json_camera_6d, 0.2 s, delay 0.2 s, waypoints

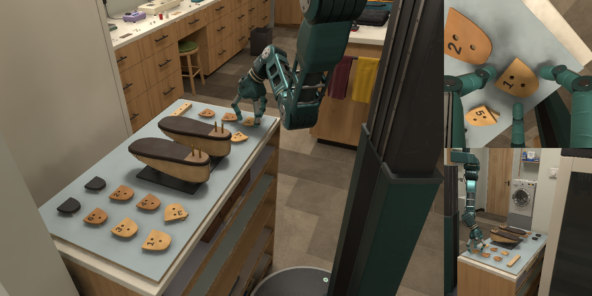R 109 -108 1255, 4 83 56, 96 13 -26, 70, tips 0 -43 153, 38 22 152, -38 22 152. Base. Camera 664, -5 -82 -57
{"arm": {"position": [0.109, -0.108, 1.255], "rotation": [0.288, -0.549, 0.785, 0.957, 0.128, -0.262], "gripper": 0.070, "thumb": [0.000, -0.043, 0.153], "index": [0.038, 0.022, 0.152], "middle": [-0.038, 0.022, 0.152]}, "base": [0.000, 0.000, 0.000]}

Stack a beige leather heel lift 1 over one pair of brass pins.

{"arm": {"position": [0.109, -0.100, 1.260], "rotation": [0.287, -0.549, 0.785, 0.957, 0.128, -0.260], "gripper": 0.051, "thumb": [0.000, -0.031, 0.152], "index": [0.026, 0.015, 0.151], "middle": [-0.026, 0.015, 0.151]}, "base": [0.000, 0.000, 0.001]}
